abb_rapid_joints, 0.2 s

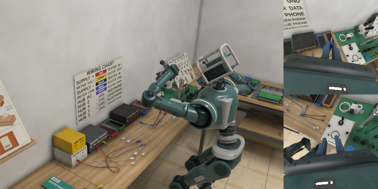R joints 116 120 -82 130 -64 82 -20, 292 -390 259, 54 39 -74, 59 -81 -1, 26. L joints 101 22 -69 113 -119 85 62, 472 -35 351, 71 -38 -60, -48 -88 0, 10. Torso joints 297. Base. Camera -373 1606 1087, 46 -78 -43, -85 -53 4
T_ROB_R: MoveAbsJ [115.6,119.6,-82.2,130.1,-63.8,81.9,-19.9], vmax, fine, tool0;
T_ROB_R: g_MoveTo 26.0;
T_ROB_L: MoveAbsJ [100.6,21.8,-68.8,113.2,-118.6,84.7,61.9], vmax, fine, tool0;
T_ROB_L: g_MoveTo 9.6;
Set_torso [297.2];
Set_base [0.0,0.0,0.0];

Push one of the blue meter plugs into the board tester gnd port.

T_ROB_L: MoveAbsJ [104.1,22.0,-64.6,110.0,-116.6,83.4,57.3], vmax, fine, tool0;
T_ROB_L: g_MoveTo 0.0;
Set_base [0.0,-0.1,0.0];
